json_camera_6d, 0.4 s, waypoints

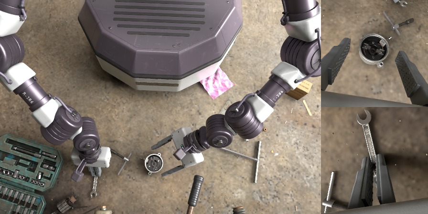R -214 226 917, -3 67 74, -100 -7 2, 8. L -1 171 874, -72 46 52, -36 -89 29, 80. Camera 943, 0 -30 -95
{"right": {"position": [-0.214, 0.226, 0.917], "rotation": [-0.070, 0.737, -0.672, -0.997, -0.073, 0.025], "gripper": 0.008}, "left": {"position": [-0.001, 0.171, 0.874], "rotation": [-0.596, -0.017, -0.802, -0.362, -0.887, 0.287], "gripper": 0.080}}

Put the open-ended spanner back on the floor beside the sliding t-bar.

{"right": {"position": [-0.214, 0.226, 0.917], "rotation": [-0.070, 0.737, -0.672, -0.997, -0.073, 0.025], "gripper": 0.023}, "left": {"position": [-0.015, 0.180, 0.891], "rotation": [-0.611, -0.051, -0.790, -0.299, -0.909, 0.290], "gripper": 0.079}}
